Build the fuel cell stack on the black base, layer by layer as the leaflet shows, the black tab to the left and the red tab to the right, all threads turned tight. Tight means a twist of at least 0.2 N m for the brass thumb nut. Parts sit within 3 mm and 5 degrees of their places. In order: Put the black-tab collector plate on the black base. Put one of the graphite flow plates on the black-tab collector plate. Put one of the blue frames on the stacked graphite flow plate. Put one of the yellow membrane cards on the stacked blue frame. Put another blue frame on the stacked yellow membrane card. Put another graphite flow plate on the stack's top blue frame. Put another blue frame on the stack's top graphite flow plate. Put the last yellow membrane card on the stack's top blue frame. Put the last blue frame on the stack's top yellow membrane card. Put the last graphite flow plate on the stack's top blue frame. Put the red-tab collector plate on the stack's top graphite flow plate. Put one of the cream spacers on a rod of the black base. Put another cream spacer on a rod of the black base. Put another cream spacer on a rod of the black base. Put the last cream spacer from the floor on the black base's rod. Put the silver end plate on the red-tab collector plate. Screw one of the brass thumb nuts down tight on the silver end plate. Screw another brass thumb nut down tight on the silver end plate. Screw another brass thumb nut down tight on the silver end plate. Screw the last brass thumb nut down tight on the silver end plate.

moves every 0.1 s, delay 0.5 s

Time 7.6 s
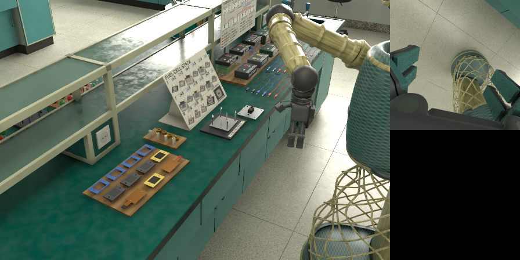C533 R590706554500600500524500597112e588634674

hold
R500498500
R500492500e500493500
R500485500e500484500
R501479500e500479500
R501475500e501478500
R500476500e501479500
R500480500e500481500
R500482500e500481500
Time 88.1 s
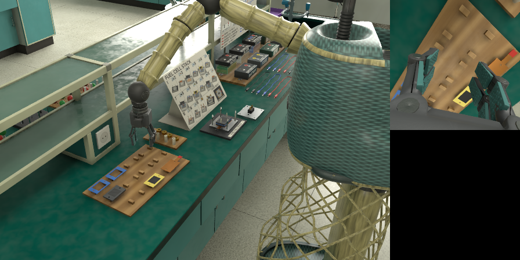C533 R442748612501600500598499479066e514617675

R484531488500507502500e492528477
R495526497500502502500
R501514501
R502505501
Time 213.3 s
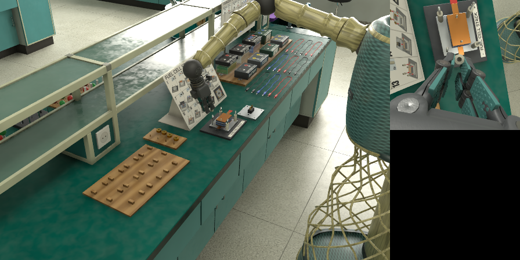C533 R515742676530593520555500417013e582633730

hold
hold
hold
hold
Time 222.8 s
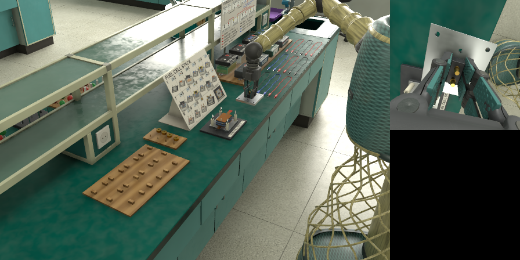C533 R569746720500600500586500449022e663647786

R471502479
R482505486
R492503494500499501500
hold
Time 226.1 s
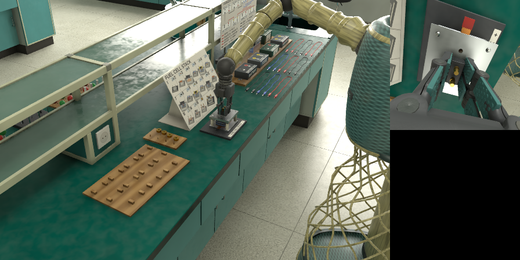C533 R535755691500600500587500451022e613638763

R500504500
R500503500
hold
hold
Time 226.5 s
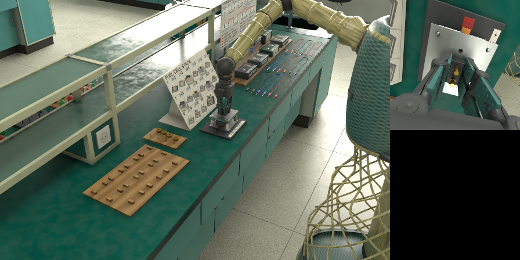C533 R535755691500600500587500451022e613638763

R499501500500500499514
hold
hold
hold
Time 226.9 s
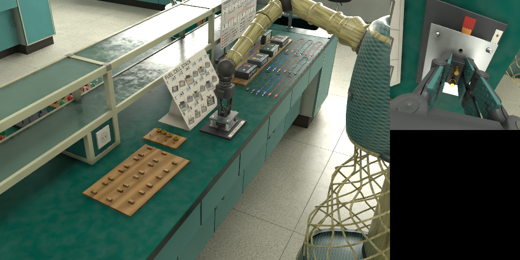C533 R536756691500600500587500451022e612639763

R501493499
R501481499
R493474496500496500500
R478475490500487500500
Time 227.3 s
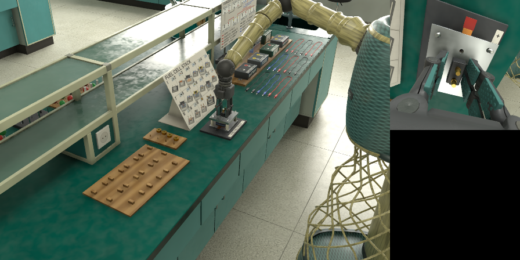C533 R535757691500600500587500451036e612639762

R463482484500479500500
R454493480500474500500
R452499479500473500500
R452499480500472500500
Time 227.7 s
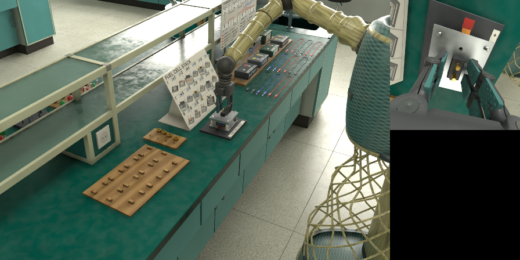C533 R535752691500600500588500452036e613637763

R452499480500472501500e468512470
R452500479500472501500e469515469
R451501479500472501500
R451501480500472501500
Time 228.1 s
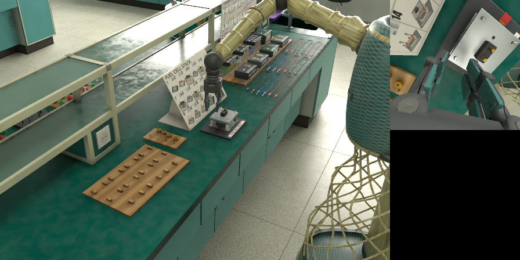C533 R518746684500600500599500483036e604635755

R452504480500472502500
R453509480500472502500
R460520483501477501500
R471534488501484501500
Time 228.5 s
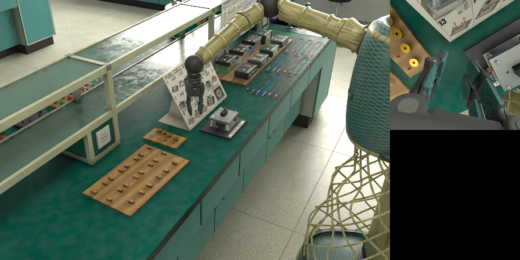C533 R497745675501600500597499526036e589640741

R483538494500490501500
R494532499
R500521501
R501509500
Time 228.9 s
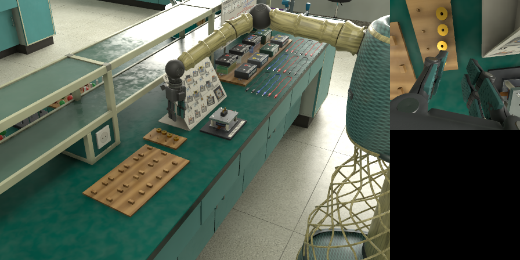C533 R476748666501600499577500563036e576648724

hold
hold
hold
hold
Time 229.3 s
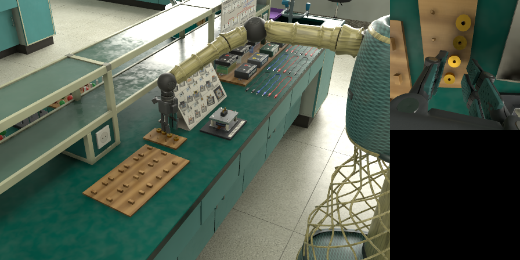C533 R469763664501600499569500573036e570660713

hold
R500500500
hold
hold
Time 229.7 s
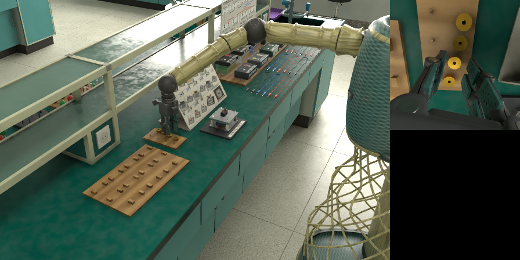C533 R469764663500600500569500572036e569661713

R499507500
R498514500
R499516499
R500513500
R501509500
hold
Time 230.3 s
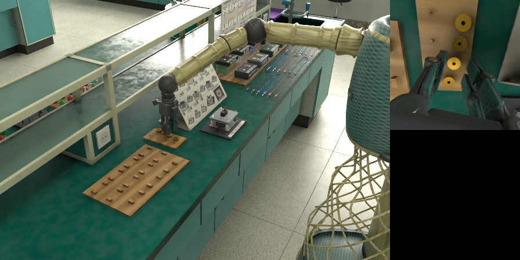C533 R469764664500600500569500572036e570661713

R500500499
R500500499500500501481
R500500500
hold
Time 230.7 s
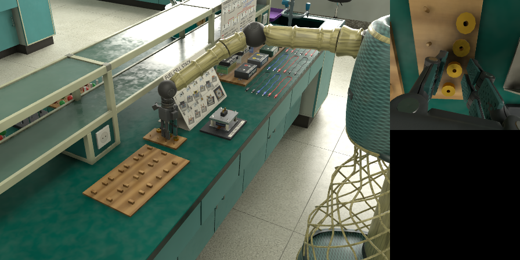C533 R469771664500600500569500572036e569665711

hold
hold
hold
hold
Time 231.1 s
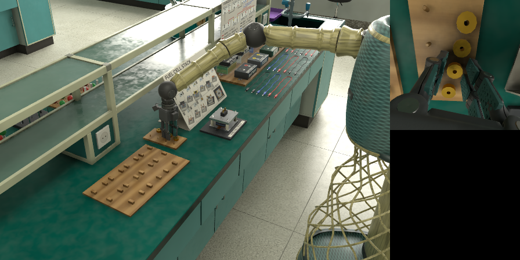C533 R469772663500600500569500572026e569665711

R500487499
R500473499
R500458500
R504452500500498499500
R515454502500492499500
R529464505500485499500
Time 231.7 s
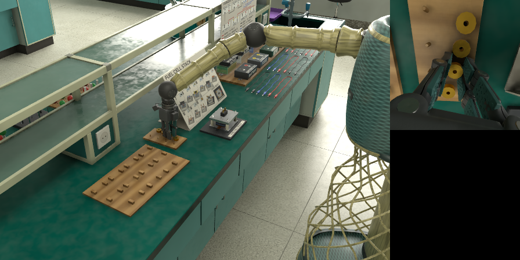C533 R469771664500600500569501572021e569665711

R542478507500479500500
R550491508500475499500
R552499509500473499500
R552500509500472499500
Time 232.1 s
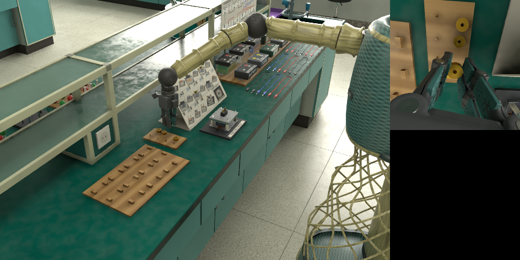C533 R470753664499600500567501574021e571656715

R553501508500472498500
R553500508500473498500
R553500508500473499500
R553501509500472499500
